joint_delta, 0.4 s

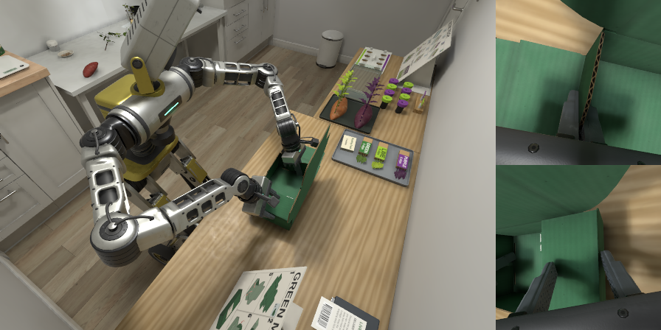R joints 92 44 -98 109 -110 52 -107, 506 -84 865, 44 37 -81, 10 -92 -37, 57. L joints 79 40 -91 97 61 -69 57, 537 158 788, 40 -4 -92, -9 -100 0, 3. Torso joints 314. Base. Camera 600 -515 1552, -26 61 -75, 92 40 1

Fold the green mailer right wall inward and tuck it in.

R525342459434434673633496 L490496494491494513497501 B500500500
